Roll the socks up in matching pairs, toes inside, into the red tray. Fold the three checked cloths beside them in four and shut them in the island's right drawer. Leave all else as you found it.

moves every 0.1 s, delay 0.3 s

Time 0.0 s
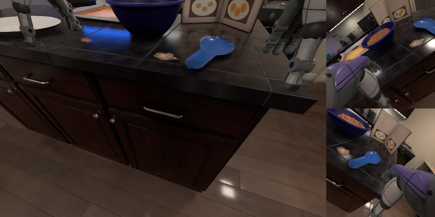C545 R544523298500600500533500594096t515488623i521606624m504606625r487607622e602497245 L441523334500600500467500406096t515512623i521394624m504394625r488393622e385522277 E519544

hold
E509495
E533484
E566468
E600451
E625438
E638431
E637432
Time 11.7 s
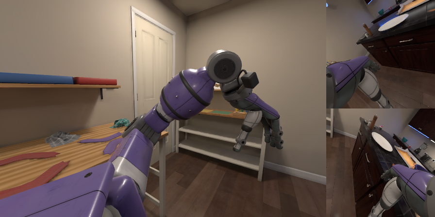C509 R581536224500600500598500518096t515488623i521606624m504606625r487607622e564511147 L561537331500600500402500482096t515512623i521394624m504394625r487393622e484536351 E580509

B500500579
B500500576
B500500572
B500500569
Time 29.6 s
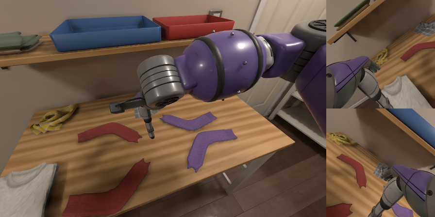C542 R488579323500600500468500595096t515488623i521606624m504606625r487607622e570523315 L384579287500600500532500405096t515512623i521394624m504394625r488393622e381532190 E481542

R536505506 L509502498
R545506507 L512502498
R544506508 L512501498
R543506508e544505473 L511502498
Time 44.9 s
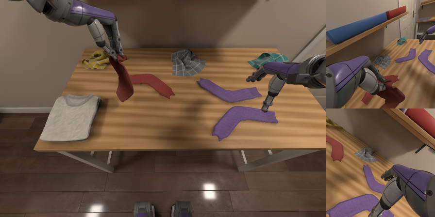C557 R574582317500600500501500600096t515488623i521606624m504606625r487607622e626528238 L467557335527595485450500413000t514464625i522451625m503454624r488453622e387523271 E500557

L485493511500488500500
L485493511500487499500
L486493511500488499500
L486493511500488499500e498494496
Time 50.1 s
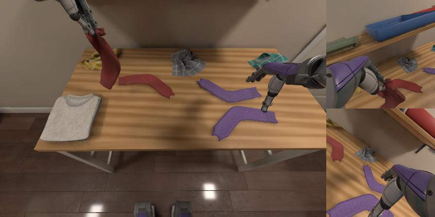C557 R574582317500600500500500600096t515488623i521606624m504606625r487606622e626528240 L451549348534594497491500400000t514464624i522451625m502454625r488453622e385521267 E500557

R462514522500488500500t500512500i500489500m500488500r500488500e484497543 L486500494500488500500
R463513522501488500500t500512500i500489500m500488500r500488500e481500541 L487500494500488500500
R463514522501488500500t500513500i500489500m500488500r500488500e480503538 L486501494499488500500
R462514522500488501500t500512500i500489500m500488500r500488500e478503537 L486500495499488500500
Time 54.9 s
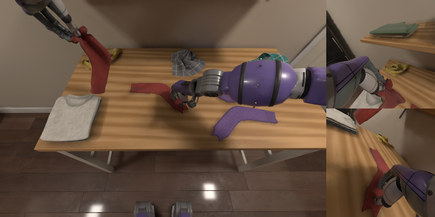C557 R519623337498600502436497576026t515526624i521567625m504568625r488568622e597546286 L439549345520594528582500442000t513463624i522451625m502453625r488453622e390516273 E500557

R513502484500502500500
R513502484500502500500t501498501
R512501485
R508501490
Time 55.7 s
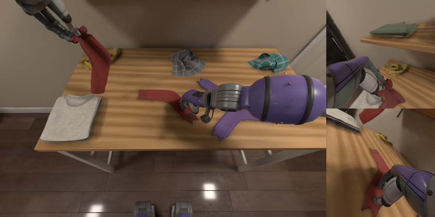C557 R527623326498600502438497579026t516527625i521567625m504568625r488568622e606546277 L439549345520594528582500442000t513463624i522451625m502453625r488453622e390516273 E500557

R501483500
R500477500500501500500t500499500
R502478499t500501500
R516479498501500501500t500502500
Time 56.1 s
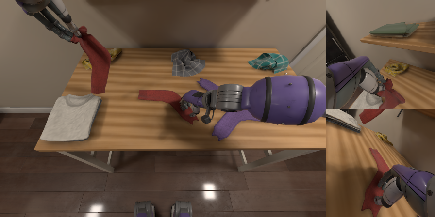C557 R527621326499600502438498579028t515525624i521567625m504568625r488568622e607544277 L439549345520594528582500442000t513463624i522451625m502453625r488453622e390516273 E500557

R531480496502499502500
R540481493503499503500e527480464
R540481493503499503500
R540481494503499503500
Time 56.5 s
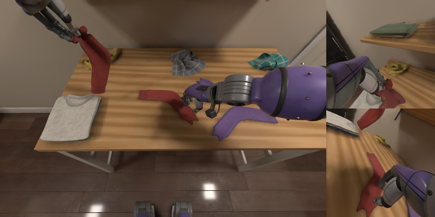C557 R532612325498600503439496579027t515526624i521567625m504568625r488568622e613539271 L439550345520594528582500442000t513463624i522451625m502453625r488453622e390516273 E500557

R540482494503499502500
R541481494503499502500
R541481494503499503500
R540482494503499503500
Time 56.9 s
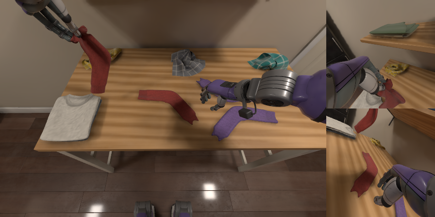C557 R548604323494599508438490578026t515526624i521567625m504568625r488568622e622532254 L439549345520594528582500442000t513463624i522451625m502453625r488453622e390516273 E500557

R538483494503499502500
R524489497502499501500
R509496499
hold
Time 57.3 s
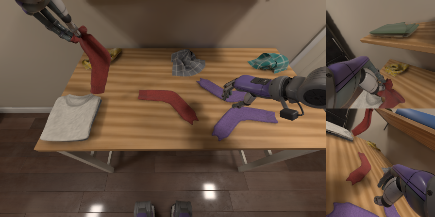C557 R565596320490599513438484576026t515526624i521567625m504568625r488568622e626530237 L439549345520594528582500442000t513463624i522451625m502453625r488453622e390516273 E500557

R499500500
hold
hold
hold
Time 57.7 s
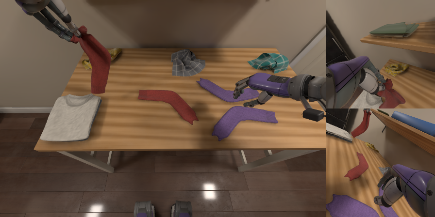C557 R569594320489598514437482576026t515526624i521567625m504568625r488568622e627530235 L439549345520594528582500442000t513463624i522451625m502453625r488453622e390516273 E500557

hold
hold
hold
L503501501
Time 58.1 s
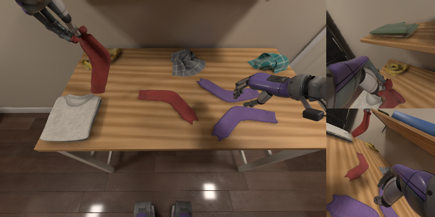C557 R569594320489598514437482576026t515526624i521567625m504568625r488568622e627530235 L439549345520594528582500442000t513463624i522451625m502453625r488453622e390516273 E500557

L506501503500499500500
L507501504
L507501504500499500500
L507501504
L508502505500499500500
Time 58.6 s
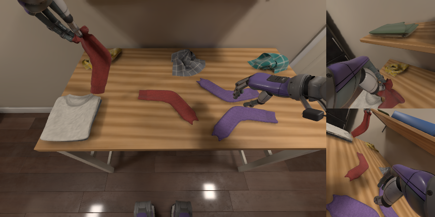C557 R569594320489598514437482576026t515526624i521567625m504568625r488568622e627530235 L441550346520594528582500443000t513463624i522451625m502453625r488453622e391516275 E500557

L512503507
L517504508
L520505509
L520505510
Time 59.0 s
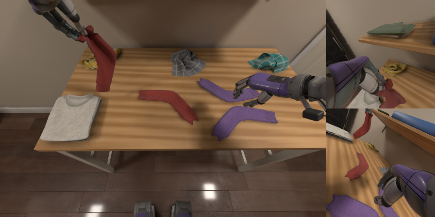C557 R569594320489598514437482576026t515526624i521567625m504568625r488568622e627530235 L444550348519594528583500444000t513463624i522451625m502452625r488453622e394516279 E500557

L520505510
L520505510e517496514
L520505510e518497514
L520504510e517499513
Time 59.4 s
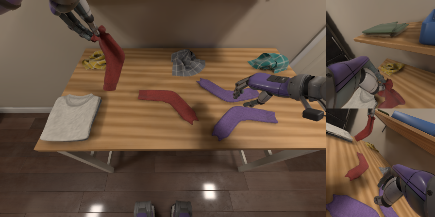C557 R569594320489598514437483576026t515526624i521567625m504568625r488568622e627530235 L452552352519594528583500444000t513463624i522451625m502452625r488453622e401516285 E500557

L520506509
L521504509
L520505509
L519504509
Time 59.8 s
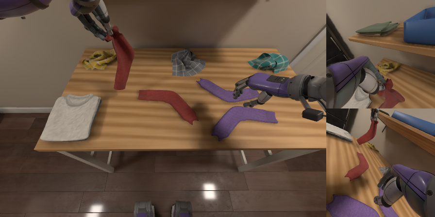C557 R569594320489598514437483576026t515526624i521567625m504568625r488568622e627530235 L460554356519594528583500444000t513463624i522451625m502452625r488453622e408516291 E500557

L515504508
L509502505
L506502503
L506501503
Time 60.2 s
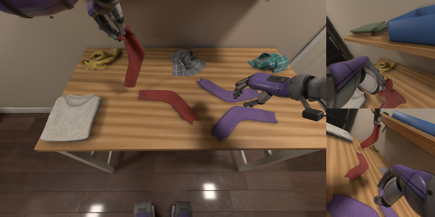C557 R569594320489598514437483576026t515526624i521567625m504568625r488568622e627530235 L468556360519594528583500444000t513463624i522451625m502452625r488453622e415517295 E500557

L506501503
L505501503
L503501502
hold
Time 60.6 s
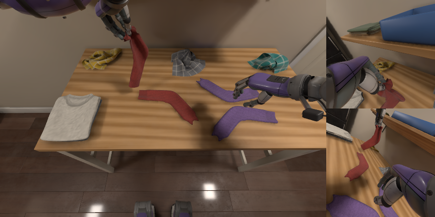C557 R569594320489598514437482576026t515526624i521567625m504568625r488568622e627530235 L471557361519594528583500444000t513463624i522451625m502452625r488453622e418517297 E500557

hold
hold
hold
hold
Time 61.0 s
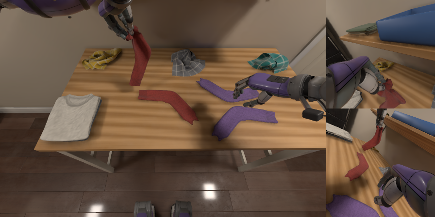C557 R569594320489598514437482576026t515526624i521567625m504568625r488568622e627530235 L472557362519594528583500444000t513463624i522451625m502452625r488453622e419517297 E500557

hold
hold
hold
hold
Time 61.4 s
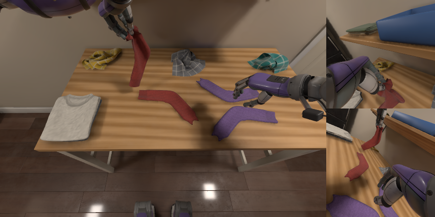C557 R569594320489598514437482576026t515526624i521567625m504568625r488568622e627530235 L472557362519594528583500444000t513463624i522451625m502452625r488453622e419517297 E500557

hold
hold
hold
hold
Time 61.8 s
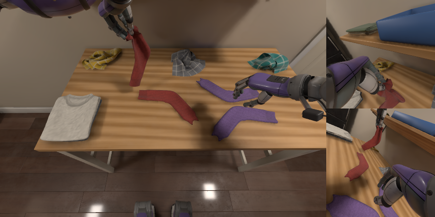C557 R569594320489598514437482576026t515526624i521567625m504568625r488568622e627530235 L472557362519594528583500444000t513463624i522451625m502452625r488453622e419517297 E500557

hold
hold
hold
hold
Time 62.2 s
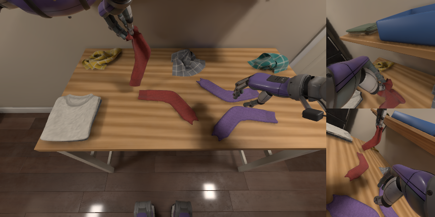C557 R569594320489598514437482576026t515526624i521567625m504568625r488568622e627530235 L472557362519594528583500444000t513463624i522451625m502452625r488453622e419517297 E500557

L499505501
L497509502
L496512503
L496511503
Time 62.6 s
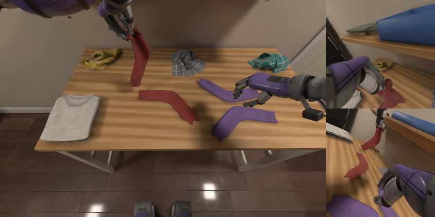C557 R569594320489598514437482576026t515526624i521567625m504568625r488568622e627530235 L472558362519594528583500444000t513463624i522451625m502452625r488453622e419518297 E500557

L496511503e497503499
L496511502e497503499
L499510500e499504500
L503509498e502503501
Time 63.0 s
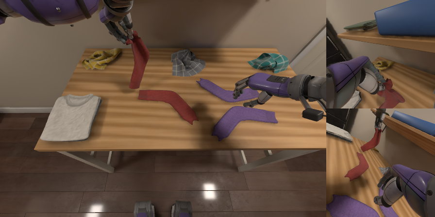C557 R569594320489598514437482576026t515526624i521567625m504568625r488568622e627530235 L471563363519594528583500444000t513463624i522451625m502452625r488453622e418520297 E500557

L505510497
L505510497
L505510496
L505509496
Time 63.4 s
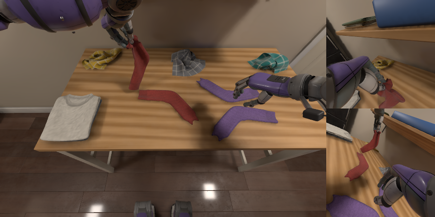C557 R569594320489598514437482576026t515526624i521567625m504568625r488568622e627530235 L471567363519594528583500444000t513463624i522451625m502452625r488453622e418521297 E500557

L507510495
L508509495
L509508494500501500500
L508508494
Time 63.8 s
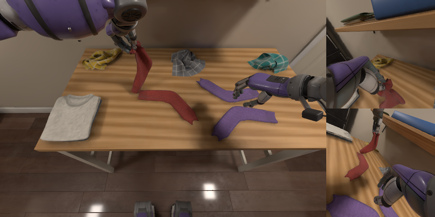C557 R569595320489598514437482576026t515526624i521567625m504568625r488568622e627530235 L473571361519594528583500444000t513463624i522451625m502452625r488453622e419524298 E500557

L508509494
L509509494
L509509494500501500500
L509509494
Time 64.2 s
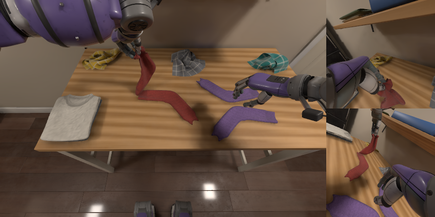C557 R569595320489598514437482576026t515526624i521567625m504568625r488568622e627530235 L477575359519594528582500443000t513463624i522451625m502452625r488453622e421526299 E500557

L509509494
L509510493500501501500
L510511493500501502500e507502503
L510511493500501502500e510502504
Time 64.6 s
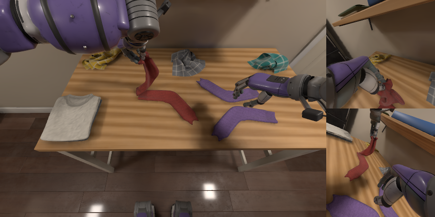C557 R569595320489598514437482576026t515526624i521567625m504568625r488568622e627530235 L481578356520594528582500442000t513463624i522451625m502452625r488453622e423528300 E500557

L510510493500501502500e508503503
L510510493500501502500
L510511493500501502500
L510511493
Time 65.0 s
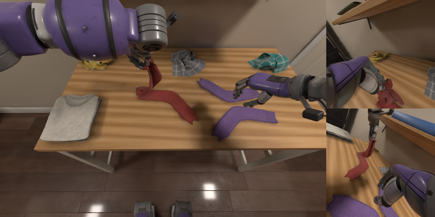C557 R569594320489598514437483576026t515526624i521567625m504568625r488568622e627530235 L485583353518594528581502441000t513463624i522451625m502452625r488453622e426529301 E500557

L510511493500501501500
L510510494500501502500
L510511493500501503500
L510512493500501503500
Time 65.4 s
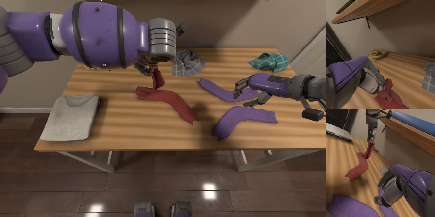C557 R569594320489598514437482576026t515526624i521567625m504568625r488568622e627530235 L489587350516595528580504440000t513463624i522451625m502452625r488453622e430532302 E500557

L510512493500502503500
L510511493500502503500
L510511493500502503500
L510511493500502503500e513503502
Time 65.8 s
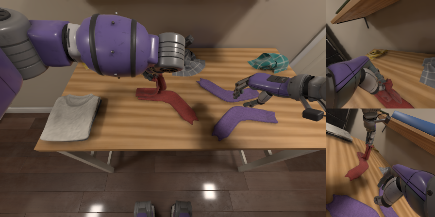C557 R569594320489598514437483576026t515526624i521567625m504568625r488568622e627530235 L493592348512595527578507438000t513463624i522451625m502452625r488453622e435535303 E500557

L511511493500502503500
L510510494500501503500
L510511493500501503500
L510511493500502503500
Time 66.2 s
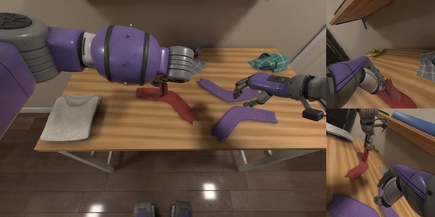C557 R569594320489598514437482576026t515526624i521567625m504568625r488568622e627530235 L497597345509596527576511436000t513463624i522451625m502452625r488453622e440537304 E500557

L510511493500502503500
L509511494500502503500
L509510494500502504500
L509510494499502504500
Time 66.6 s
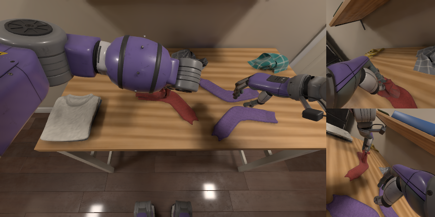C557 R569594320489598514437483576026t515526624i521567625m504568625r488568622e627530235 L501601342505596527574514434000t513463624i522451625m502452625r488453622e446540304 E500557

L509510494499502504500
L509511494500502504500
L509510494500502504500e515503499
L509510494500502503500
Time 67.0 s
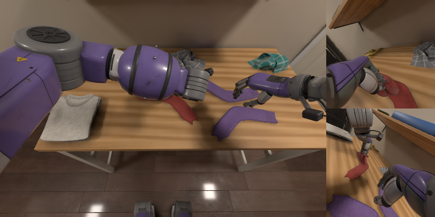C557 R569594320489598514437483576026t515526624i521567625m504568625r488568622e627530235 L505606339501597526571518432000t513463624i522451625m502452625r488453622e451542304 E500557

hold
L502503499
L500500500
L500500499499500500500
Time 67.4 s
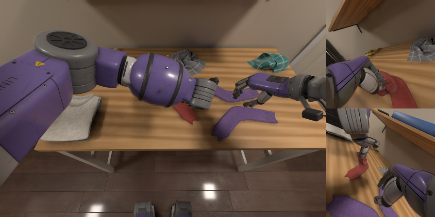C557 R569595320489598514437482576026t515526624i521567625m504568625r488568622e627530235 L508610337497596526569521431000t513462624i522451625m502452625r488453622e456544304 E500557

hold
hold
hold
L505501498500501501500
L509503494499501502500
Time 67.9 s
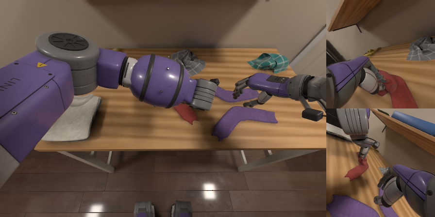C557 R569595320489598514437482576026t515526624i521567625m504568625r488568622e627530235 L508610337497597525569520430000t513462624i522451625m502452625r488453622e456544304 E500557

L512504492498502503500
L511504492498502502500e511507498
L512504492498502502500e510510497
L511503492498501502500e510511496
L511503493498502502500e510510495
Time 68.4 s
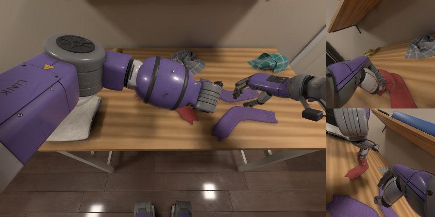C557 R569595320489598514437482576026t515526624i521567625m504568625r488568622e627530235 L511611335495597524567521429000t513462624i522451625m502452625r488453622e461546303 E500557

L511504492498502502500e510510495
L510505493498502502500e510510496
L509506493498501502500e509511495
L508506493499501502500e508510495
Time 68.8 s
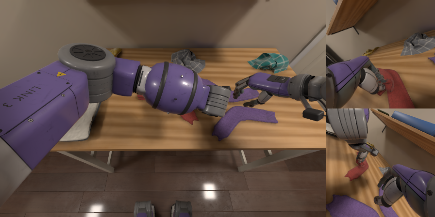C557 R569594320489598514437482576026t515526624i521567625m504568625r488568622e627530235 L516612331492598521564521426000t513462624i522451625m502452625r488453622e465550301 E500557

L508505494499501502500e508509495
L508506494499502502500e507510495
L508506494499502501500e507510494
L508506493499501501500e508510493
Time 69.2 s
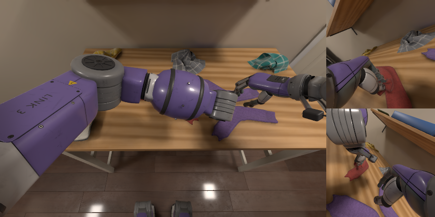C557 R569594320489598514437482576026t515526624i521567625m504568625r488568622e627530235 L520614328490598519562521425000t513462624i522451625m502452625r488453622e469554299 E500557

L507506494498501502500e508509494
L505504496
hold
hold
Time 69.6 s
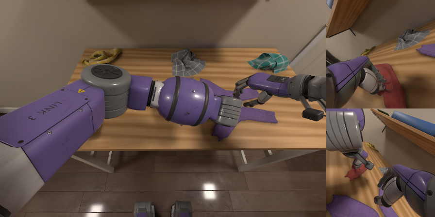C557 R569594320489598514437482576026t515526624i521567625m504568625r488568622e627530235 L523617326488598517561521423000t513462624i522451625m502452625r488453622e472558297 E500557

hold
L502502502497501497500e496505499
L504503503494501495500e493510497
L504504504493501494500
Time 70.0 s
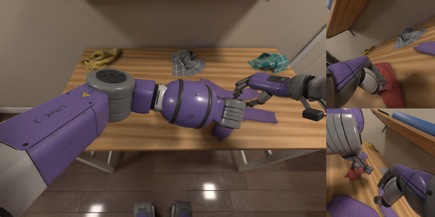C557 R569594320489598514437482576026t515526624i521567625m504568625r488568622e627530235 L524617325487598516560521423000t513462624i522451625m502452625r488453622e472559296 E500557

L504505503492502494500
L504504504492502495500
L505504503493502495500
L503502502496501496500
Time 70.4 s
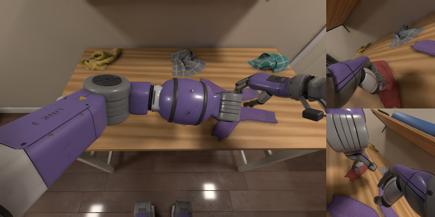C557 R569594320489598514437482576026t515526624i521567625m504568625r488568622e627530235 L526619326495600507559509420000t513462624i522451625m502452625r488453622e469561296 E500557

hold
L500500500
hold
Li496522489
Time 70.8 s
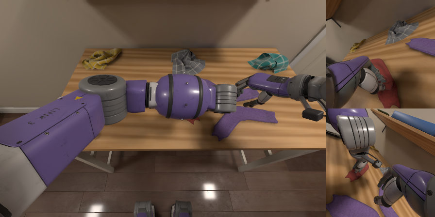C557 R569594320489598514437482576026t515526624i521567625m504568625r488568622e627530235 L527620327500600500558500419000t513462624i522451625m502453625r488453622e468562296 E500557

L500499500t505475489i497512494m502504497r500496500
Lt503497497i499494499m501489500r499486501
L500499500t502513500i500483500m500481500r498477502
L500499500t502516501i502483501m501485500r500484500
Lt501515501i501485500m502487500r501492498
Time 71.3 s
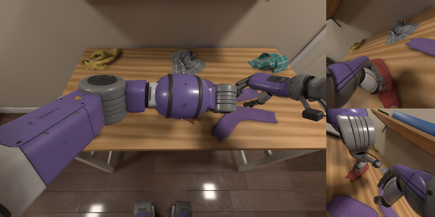C557 R569594320489598514437482576026t515526624i521567625m504568625r488568622e627530235 L527620326500600500558500419000t513461624i519447626m503449625r487448622e468562296 E500557

Lt500505500i500495499m501494500r501497498
Li500499499
L500499500
L500494500
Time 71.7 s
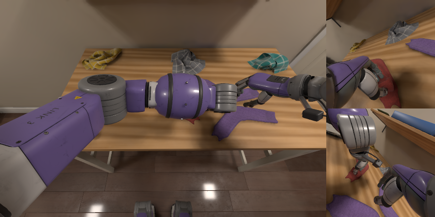C557 R569594320489598514437482576026t515526624i521567625m504568625r488568622e627530235 L527620326500600500558500419032t515477624i521429625m504430625r487431621e468562296 E500557

L500487500
L500484500
L500484500
L500484500
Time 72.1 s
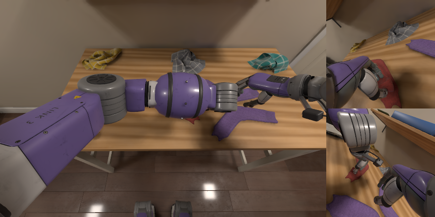C557 R569594320489598514437482576026t515526624i521567625m504568625r488568622e627530235 L527617326500600500558500419032t515477624i521430625m504430625r487430621e468561296 E500557

L497483500
L485481500500504500500e482486509
L472478499500508500500e466475514
L464477499499509500500e458467515
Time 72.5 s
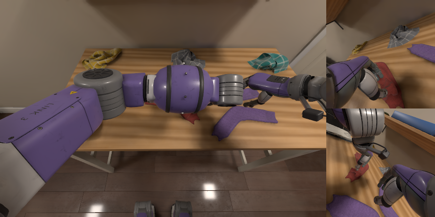C557 R569594320489598514437482576026t515526624i521567625m504568625r488568622e627530235 L527610326500600500558500419032t515477624i521430625m504430625r487430621e467558298 E500557

L463476498499509500500e457463512
L463476498499509501500e457468507
L463476498500510501500e456476501
L463477498499510500500e454481496
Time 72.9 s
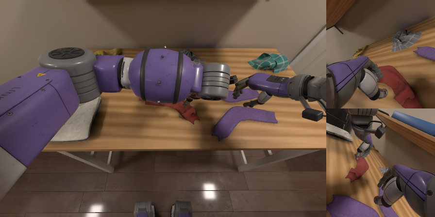C557 R569595320489598514437482576026t515526624i521567625m504568625r488568622e627530235 L514601326501600500548500412032t515477624i521430625m504430625r487430621e451546303 E500557

L462477499499510500500
L457483498499512500500
L454490497500514500500
L451494496500515500500e439488471
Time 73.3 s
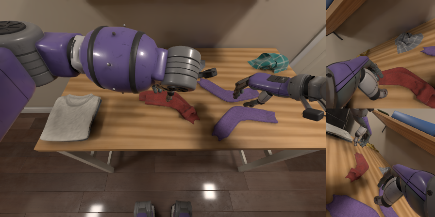C557 R569594320489598514437482576026t515526624i521567625m504568625r488568622e627530235 L498591325500600500535500406032t515477624i521430625m504430625r487430621e431537302 E500557

L450494496500516501500e440487464
L451494496500516501500e442488457
L451494497499516500500
L451495497499516500500
